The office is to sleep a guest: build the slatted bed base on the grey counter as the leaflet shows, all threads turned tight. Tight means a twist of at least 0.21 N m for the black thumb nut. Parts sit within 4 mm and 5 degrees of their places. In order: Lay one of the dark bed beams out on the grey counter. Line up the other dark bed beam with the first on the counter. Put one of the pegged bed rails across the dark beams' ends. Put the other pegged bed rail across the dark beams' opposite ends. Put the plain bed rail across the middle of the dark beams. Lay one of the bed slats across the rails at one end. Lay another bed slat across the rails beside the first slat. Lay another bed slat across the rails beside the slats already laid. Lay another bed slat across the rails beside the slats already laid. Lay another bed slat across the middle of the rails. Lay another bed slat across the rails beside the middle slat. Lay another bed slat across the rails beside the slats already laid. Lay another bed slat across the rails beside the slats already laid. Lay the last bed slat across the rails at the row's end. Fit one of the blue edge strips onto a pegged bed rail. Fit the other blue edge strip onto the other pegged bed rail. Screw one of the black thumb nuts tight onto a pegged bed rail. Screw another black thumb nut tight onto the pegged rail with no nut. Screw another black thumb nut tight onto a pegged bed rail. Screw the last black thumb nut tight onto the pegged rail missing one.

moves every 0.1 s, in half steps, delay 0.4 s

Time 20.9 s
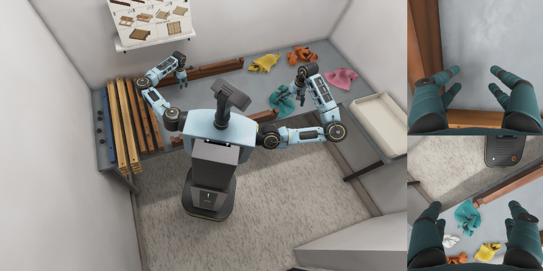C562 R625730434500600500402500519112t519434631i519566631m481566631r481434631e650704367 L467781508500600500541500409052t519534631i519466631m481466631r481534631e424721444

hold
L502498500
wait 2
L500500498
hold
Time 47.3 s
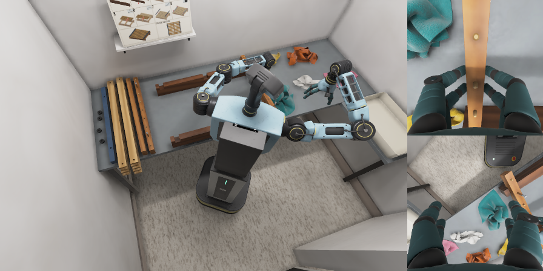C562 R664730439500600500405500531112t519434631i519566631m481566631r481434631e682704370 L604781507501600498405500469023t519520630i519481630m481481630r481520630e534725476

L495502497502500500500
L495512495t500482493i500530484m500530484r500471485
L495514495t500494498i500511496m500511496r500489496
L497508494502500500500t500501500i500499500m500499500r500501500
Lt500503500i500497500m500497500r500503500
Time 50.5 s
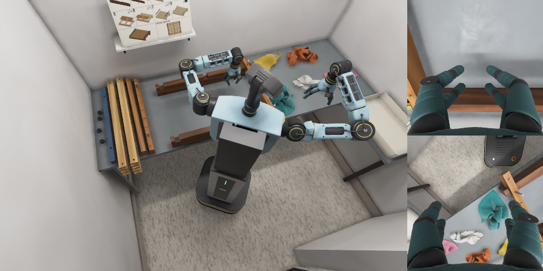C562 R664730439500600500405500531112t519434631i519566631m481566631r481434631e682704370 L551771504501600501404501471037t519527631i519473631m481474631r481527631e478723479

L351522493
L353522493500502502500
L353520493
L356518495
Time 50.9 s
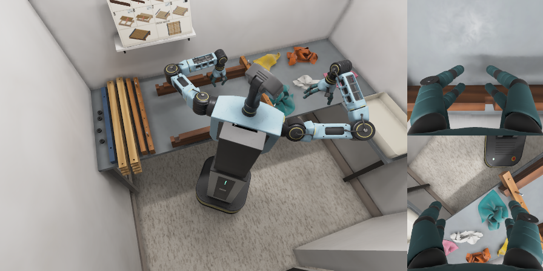C562 R664730439500600500405500531112t519434631i519566631m481566631r481434631e682704370 L527774503501600500404501471037t519527631i519473631m481474631r481527631e459722468

L362518494498502502500
L382514495
L406512495
L441506496
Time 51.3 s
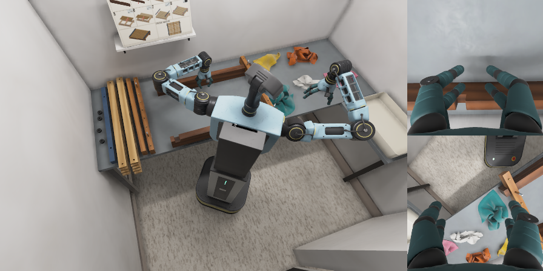C562 R664730439500600500405500531112t519434631i519566631m481566631r481434631e682704370 L504778503501600500404501472037t519527631i519473631m481474631r481527631e445720453

hold
L490500497
hold
hold
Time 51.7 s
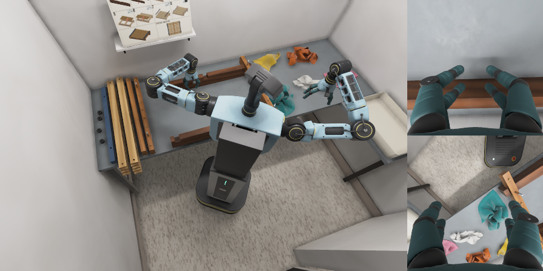C562 R664730439500600500405500531112t519434631i519566631m481566631r481434631e682704370 L483780502500600500404500473037t519527631i519473631m481474631r481527631e439716441

hold
hold
L502500500
L504500499
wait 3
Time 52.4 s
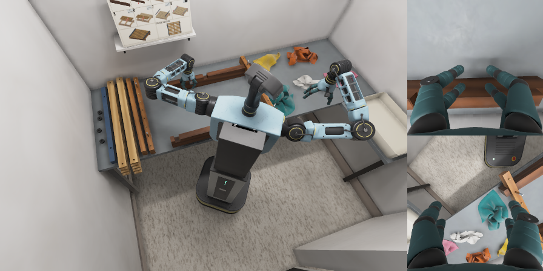C562 R664730439500600500405500531112t519434631i519566631m481566631r481434631e682704370 L480781502500600499404499473037t519527631i519473631m481474631r481527631e438716439

hold
B496500502
B485499508
B470498515
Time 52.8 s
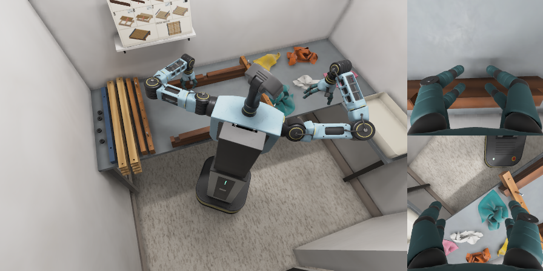C562 R664730439500600500405500531112t519434631i519566631m481566631r481434631e682704370 L480781502500600499404499473037t519527631i519473631m481474631r481527631e438716439

B455497522
L496494488 B446496527
B442495530
B444496529
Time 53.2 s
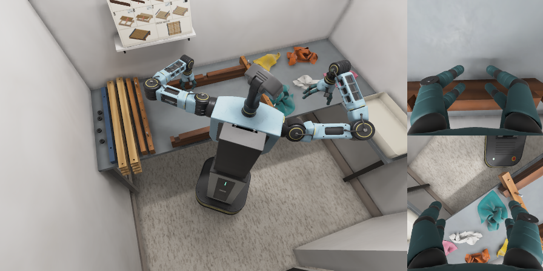C562 R663731438500600499405500530112t519434631i519566631m481566631r481434631e681704369 L478782498499600499404499472037t519527631i519473631m481474631r481527631e437716436

L505502505500500500500 B452497525
L503502506 B465497518
B481498510
hold
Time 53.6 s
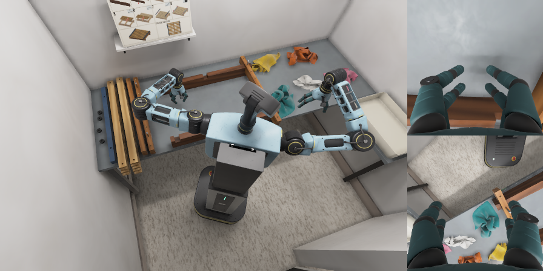C562 R652730422500600500402500522112t519434631i519566631m481566631r481434631e677704357 L463781468500600500407500464037t519527631i519473631m481474631r481527631e428716406

hold
hold
hold
hold
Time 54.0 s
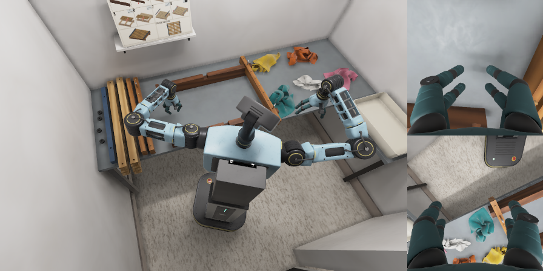C562 R647730414500600501402500518112t519434631i519566631m481566631r481434631e674704350 L456781451500600500408500460037t519527631i519473631m481474631r481527631e423716384

hold
hold
hold
L476498501
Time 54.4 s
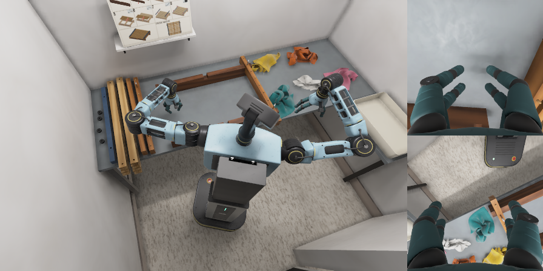C562 R648730416500600500402500518112t519434631i519566631m481566631r481434631e674704350 L457782454500600499408500460037t519527631i519473631m481474631r481527631e423716385

L448494501500502500500
L413492502500504500500
L390490506500506500500
L374490508500506500500
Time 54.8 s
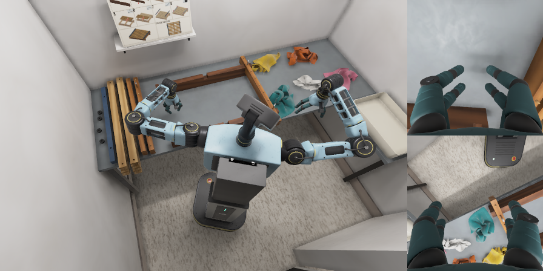C562 R647730416500600500402500518112t519434631i519566631m481566631r481434631e674704350 L456781453500600500408500460037t519527631i519473631m481474631r481527631e423716385

L366490509500506500500
L364492510500506502500
L362496512502506502500
L366506511502506502500
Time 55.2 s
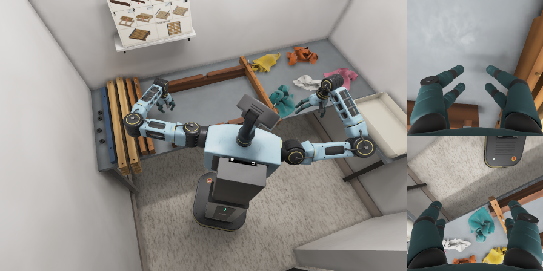C562 R647730415500600500402500518112t519434631i519566631m481566631r481434631e674704350 L443780454500600500407500462037t519527631i519473631m481474631r481527631e423715381

L374516512500506502500
L394524509500506502500
L420528507
L452528505
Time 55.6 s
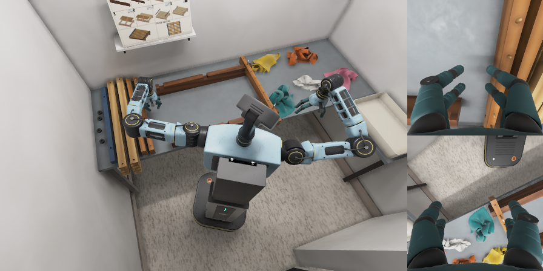C562 R647730416500600500402500518112t519434631i519566631m481566631r481434631e674704350 L421779456501600500406501465037t519527631i519473631m481474631r481527631e423714380

L476524501
L494518499
L500512498
hold
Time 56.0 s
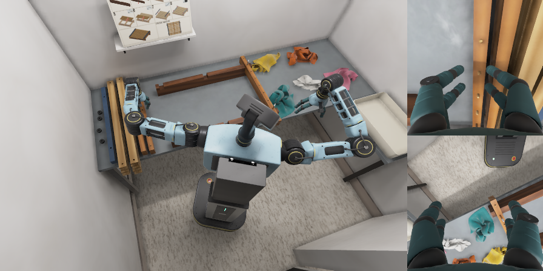C562 R647730416500600500402500518112t519434631i519566631m481566631r481434631e674704350 L404783457501600499405501468037t519527631i519473631m481474631r481527631e423716384

hold
hold
hold
L502510500500502500500
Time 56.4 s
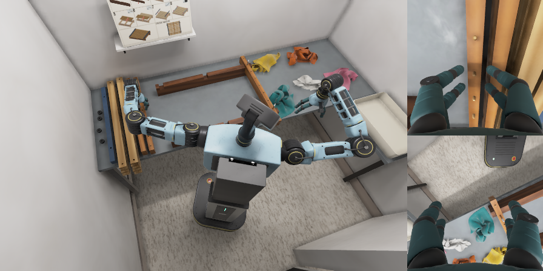C562 R647730416500600500402500518112t519434631i519566631m481566631r481434631e674704350 L402786458500600500405500468037t519527631i519473631m481474631r481527631e424717386

L504520499
L504532501
L504536499
L502538500
L502534498
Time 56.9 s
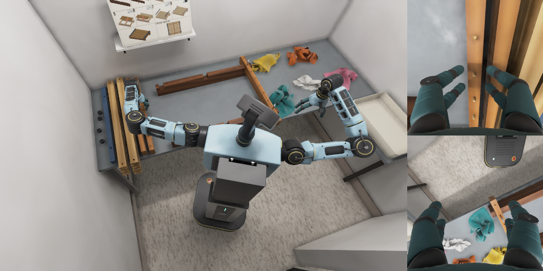C562 R647730416500600500402500518112t519434631i519566631m481566631r481434631e674704350 L402787458500600500405500468037t519527631i519473631m481474631r481527631e424717386

L500522498
hold
hold
Lt500495500i500506500m500504500r500495500
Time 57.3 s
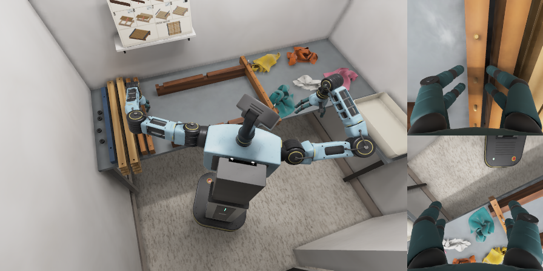C562 R647730416500600500402500518112t519434631i519566631m481566631r481434631e674704350 L403793458500600500405500469037t519527631i519473631m481474631r481527631e424718387

hold
Lt500495500i500506500m500504500r500495500
Lt500500499i500506500m500504500r500495500
Lt500501500i500501500m500504501r500500499
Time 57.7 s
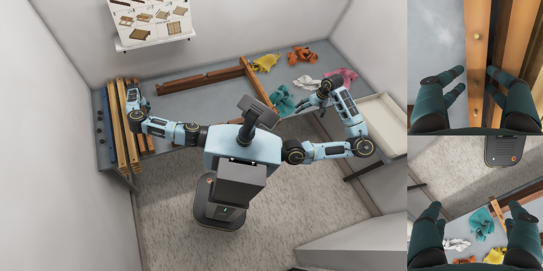C562 R648730415500600500402500518112t519434631i519566631m481566631r481434631e674704350 L403795458500600500405500469037t519526631i519473631m481474631r481526631e424718388

Lt500498500i500503499m500501500r500498500
Lt500488497i500517494m500515495r500483494
Lt500477491i500532485m500529486r500467485
Lt500472486i500539476m500537478r500460476
Lt500475488i500537478m500535480r500463479
Lt500477490i500536480m500534482r500465481
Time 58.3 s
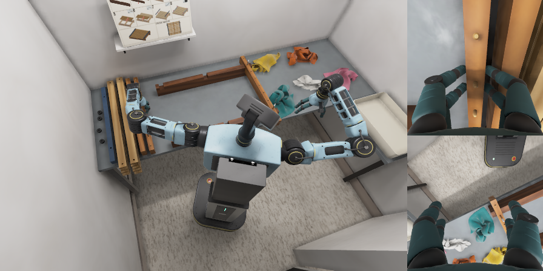C562 R647730416500600500402500518112t519434631i519566631m481566631r481434631e674704350 L403795458500600500405500469027t519522631i519479632m481479631r481522631e424719388

Lt500478490m500533482r500466481
Li500535481r500466482
Lm500532483r500467482
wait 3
L504496499
hold
hold
L502496498
hold
hold
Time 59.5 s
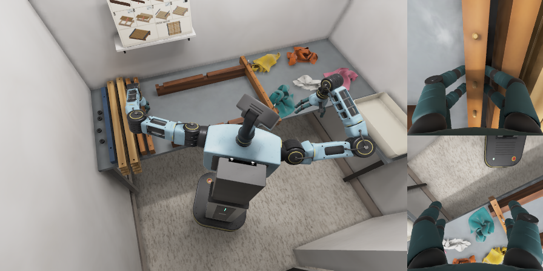C562 R647730416500600500402500518112t519434631i519566631m481566631r481434631e674704350 L403796458500600500405500469023t519520630i519480631m481480631r481520631e424719388

L506470497
L514442496
L536410495
L562390493
L590388491
L607396489
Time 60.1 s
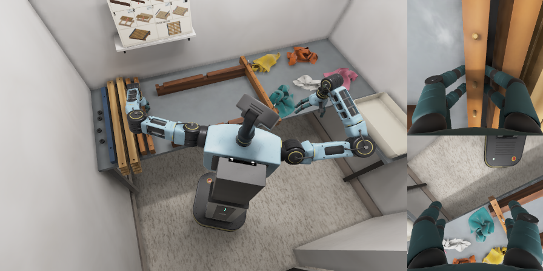C562 R647730416500600500402500518112t519434631i519566631m481566631r481434631e674704350 L403796458500600500405500469023t519520630i519480631m481480631r481520631e424718388

L617412487498500498500
L622424489
L628444490
L632462489498502498500
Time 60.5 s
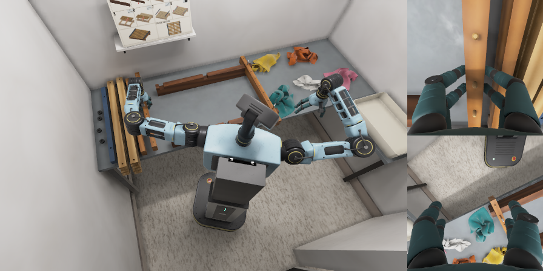C562 R647730416500600500402500518112t519434631i519566631m481566631r481434631e674704350 L411780458500600500405500469023t519520630i519480631m481480631r481520631e423715383

L618486489498500498500t500479491
L596502490
L560514493
L532518495
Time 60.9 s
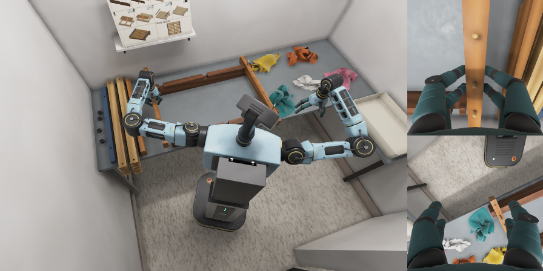C562 R647730416500600500402500518112t519434631i519566631m481566631r481434631e674704350 L427769457500600499405500469023t519520630i519480631m481480631r481520631e423713381

L512514496
L504508497
L502502498
hold
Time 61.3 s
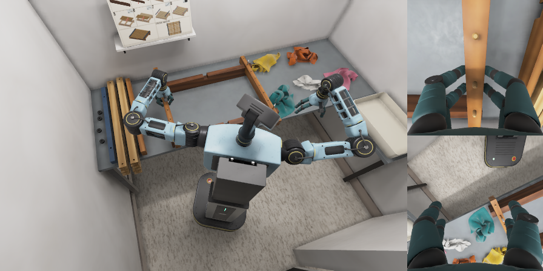C562 R647730416500600500402500518112t519434631i519566631m481566631r481434631e674704350 L446768455500600498405499469023t519520630i519480631m481480631r481520631e423714383

hold
hold
hold
hold
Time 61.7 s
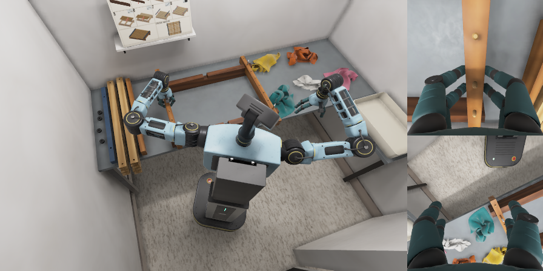C562 R647730416500600500402500518112t519434631i519566631m481566631r481434631e674704350 L447770455501600498405500469023t519520630i519480631m481480631r481520631e423714384

hold
L499496496
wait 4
L501498496
L501502496
L501510496
L499516496
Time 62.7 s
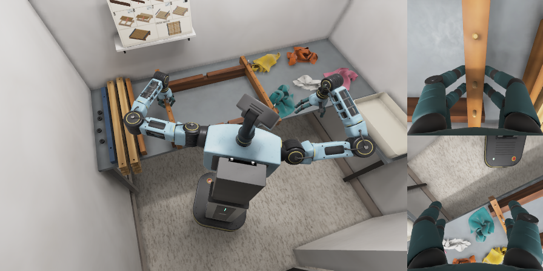C562 R647730416500600500402500518112t519434631i519566631m481566631r481434631e674704350 L447771455501600498405500469023t519520630i519480631m481480631r481520631e423714383

L500520498
L502518498
L502516498
L502512498500500500500
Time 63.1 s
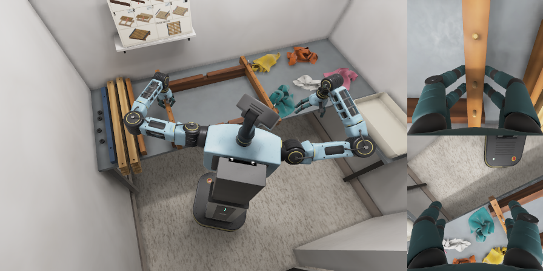C562 R647730416500600500402500518112t519434631i519566631m481566631r481434631e674704350 L447772455501600498405500469023t519520630i519480631m481480631r481520631e423714383

L502508498m500533482r500467483
L502506498
L501506496
L502506498
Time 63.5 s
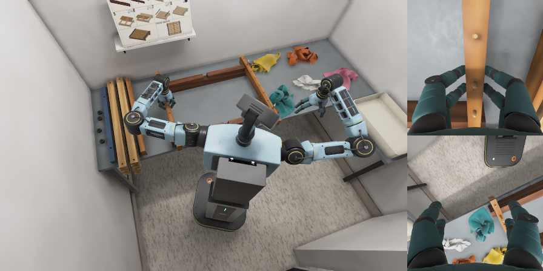C562 R647730416500600500402500518112t519434631i519566631m481566631r481434631e674704350 L447776455501600498405500469023t519520630i519480631m481480631r481520631e423715383

L502504498
L502502498
L502502498
L502504498
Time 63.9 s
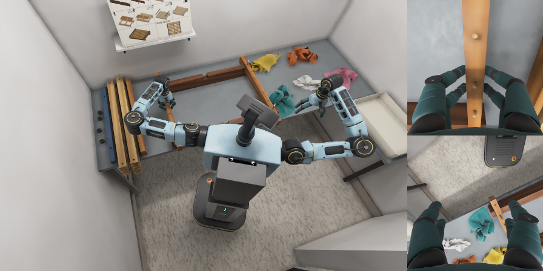C562 R647730416500600500402500518112t519434631i519566631m481566631r481434631e674704350 L447778455501600498405500469023t519520630i519480631m481480631r481520631e423715384

L501504496
L501504496
L501502496
L502504498
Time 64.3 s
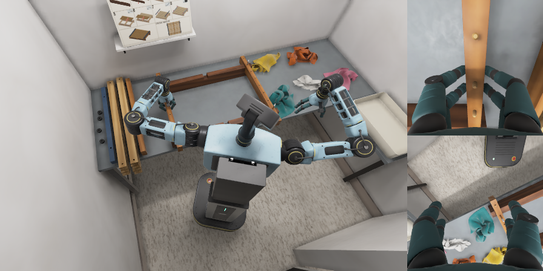C562 R647730416500600500402500518112t519434631i519566631m481566631r481434631e674704350 L447779455501600498405500469023t519520630i519480631m481480631r481520631e423715384

L502506498
L502508498
L502508498
hold
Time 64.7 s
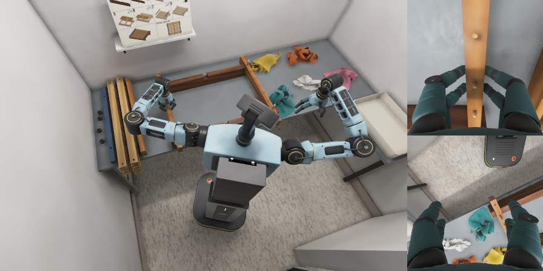C562 R647730416500600500402500518112t519434631i519566631m481566631r481434631e674704350 L447780455501600498405500469023t519520630i519480631m481480631r481520631e423715384

hold
hold
L502496498
hold
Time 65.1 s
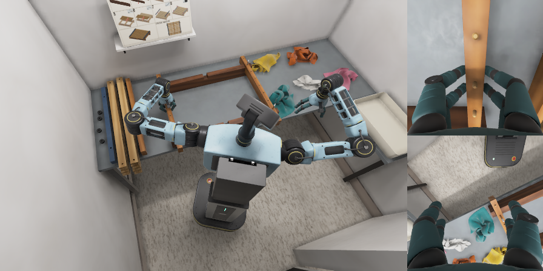C562 R647730416500600500402500518112t519434631i519566631m481566631r481434631e674704350 L447782455501600498405500469023t519520630i519480631m481480631r481520631e423715384

hold
L501504496502500500500
L501514494504500499500t500484494i500527487m500526487r500474488
L501514494t500495498i500510497m500509497r500491497
L499506496t500501500i500499500m500499500r500501500
Lt500503500i500497500m500497500r500503500
Lt500504500i500495500m500495500r500505500
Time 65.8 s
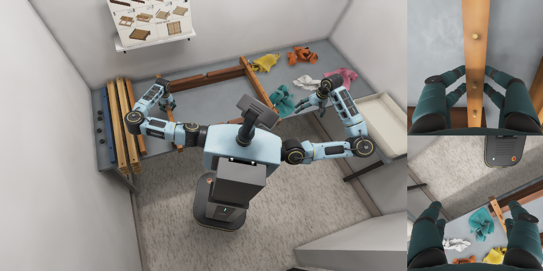C562 R647730416500600500402500518112t519434631i519566631m481566631r481434631e674704350 L447783455501600498405500469023t519520630i519480631m481480631r481520631e423715384

Lt500506500i500493499m500494500r500506500
L500500498i500495499
Lt500502501i500497500m500498500
Lr500501500
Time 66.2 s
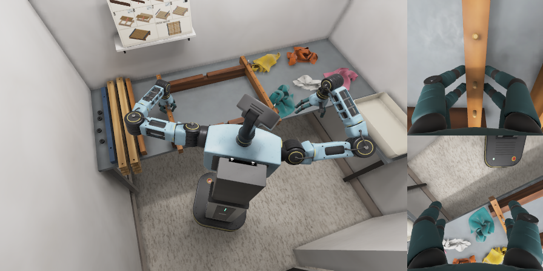C562 R647730415500600500402500518112t519434631i519566631m481566631r481434631e674704350 L448785455501600500405501469028t519522630i519478631m481478631r481522631e423715384

hold
Li500501500
hold
hold
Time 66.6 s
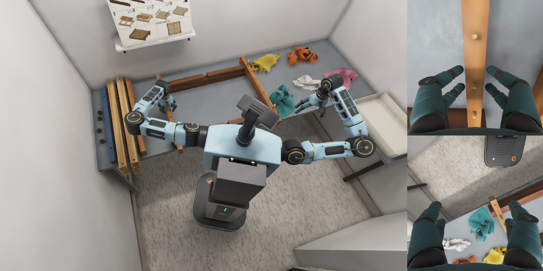C562 R647730416500600500402500518112t519434631i519566631m481566631r481434631e674704350 L447785455501600499405501469039t519528631i519472631m481473631r481527631e423715384

hold
hold
L500500500
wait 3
L500474498
L498450498
L493434497
L483432496
L457440498
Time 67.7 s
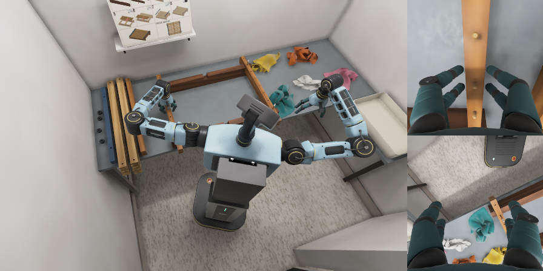C562 R647730416500600500402500518112t519434631i519566631m481566631r481434631e674704350 L447785455501600499405501469039t519527631i519472631m481473631r481528631e423715384

L429450500t500499500i500501500r500499500
L397470501t500495499i500506499m500506499r500494499
L379488499500500502500t500499500i500501500m500500501r500500501
L366508499m500500501r500499500
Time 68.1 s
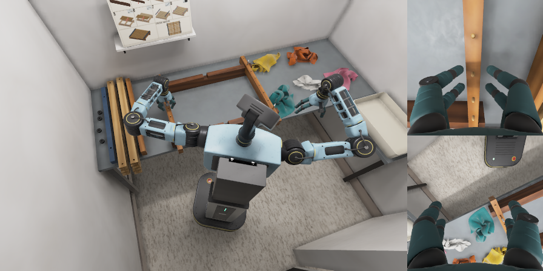C562 R647730416500600500402500518112t519434631i519566631m481566631r481434631e674704350 L446777455501600500405501469039t519527631i519472631m481473631r481528631e423714382

L365524499r500501500
L365536499
L366544499
L368548499
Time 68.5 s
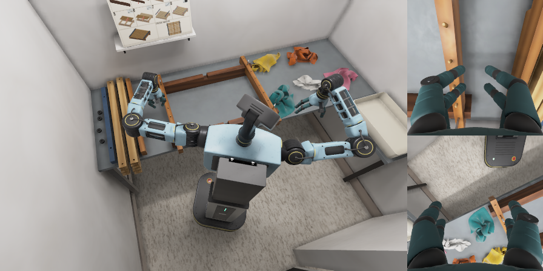C562 R647730416500600500402500518112t519434631i519566631m481566631r481434631e674704350 L430771455501600499405501469034t519525631i519475631m481475631r481525631e423712379

L375548500503498504500
L393542499
L417534498
L449528497
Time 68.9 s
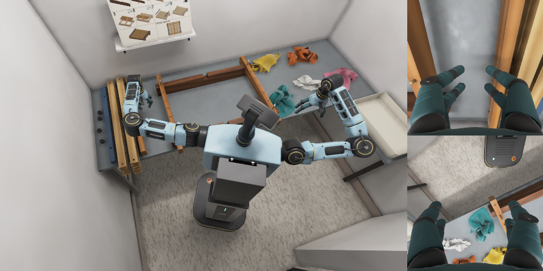C562 R647730416500600500402500518112t519434631i519566631m481566631r481434631e674704350 L411775455502600499405501469036t519526631i519474631m481473632r481526631e423713381

L475524497
L492518499
L498512498
hold
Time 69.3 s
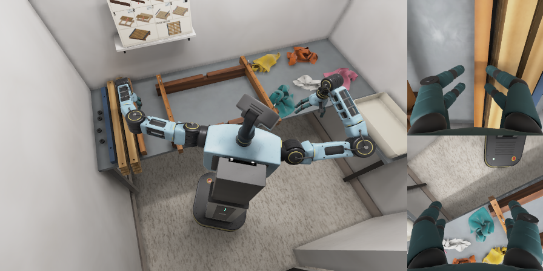C562 R647730416500600500402500518112t519434631i519566631m481566631r481434631e674704350 L391783455501600500405501468036t519526631i519474631m481474632r481526631e424716387

hold
hold
hold
L504510499
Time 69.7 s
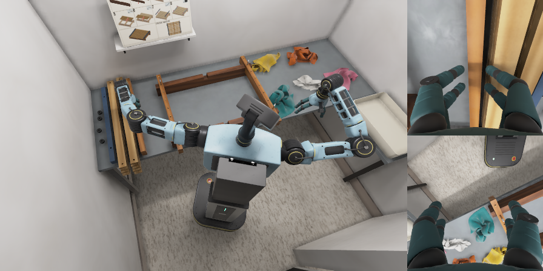C562 R647730416500600500402500518112t519434631i519566631m481566631r481434631e674704350 L389786455500600500405500468036t519526631i519474631m481474632r481526631e424718389

L504522499
L504534499
L502538500
L502536500500500500500
L502534498
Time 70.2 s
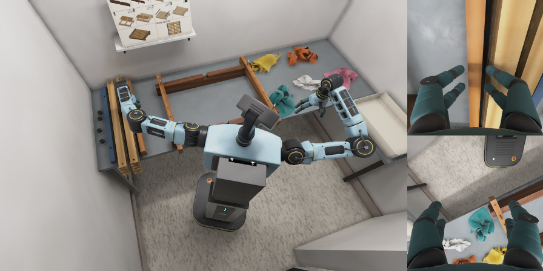C562 R647730416500600500402500518112t519434631i519566631m481566631r481434631e674704350 L389787455500600500405500468036t519526631i519474631m481474632r481526631e424718389

L499524496r500501501
hold
hold
L500500498t500495499i500505500m500506499r500495500
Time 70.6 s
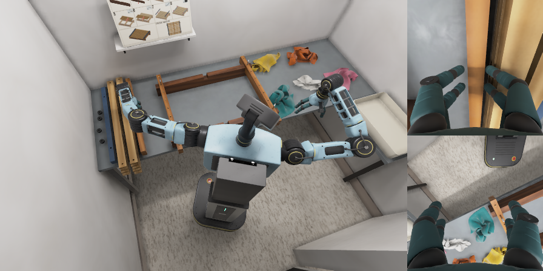C562 R647730416500600500402500518112t519434631i519566631m481566631r481434631e674704350 L390793456500600500405500468035t519525631i519474631m481474632r481525631e425720390

Lt500495500
Lt500495500m500506500r500494500
Lt500501500i500505500m500505500r500498500
Lt500499500i500501500m500501500
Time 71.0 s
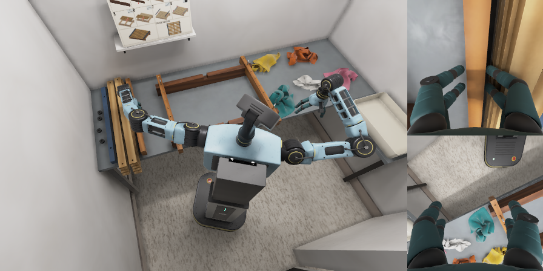C562 R647730416500600500402500518112t519434631i519566631m481566631r481434631e674704350 L389795456500600500405500468036t519526631i519474631m481474632r481526631e425720391

Lt500488496i500517494m500517494r500482493
Lt500477490i500531485m500531484r500467483
Lt500472486i500538478m500538477r500460476
Lt500475488i500536480m500536479r500463479
Lt500476489
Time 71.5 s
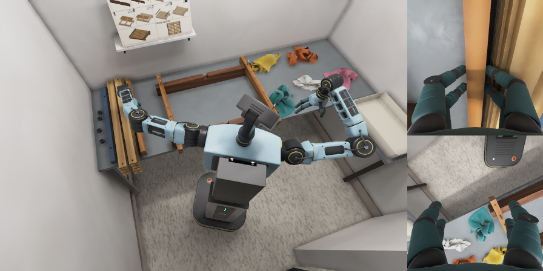C562 R647730416500600500402500518112t519434631i519566631m481566631r481434631e674704350 L389795456500600500405500468028t519523631i519479631m481479631r481522632e425720391

Lr500464480
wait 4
L504496497
hold
hold
hold
L506472499
L512448500
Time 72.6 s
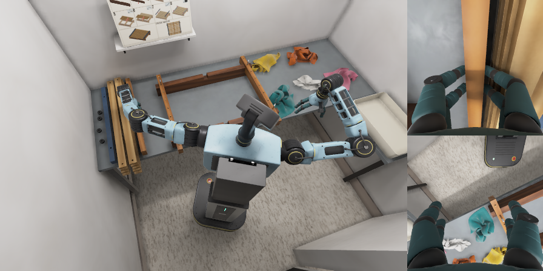C562 R647730416500600500402500518112t519434631i519566631m481566631r481434631e674704350 L389796456500600500405500468023t519519630i519480631m481480631r481520630e425720391

L531416502
L553394504
L574386508
L589386511
L599394514
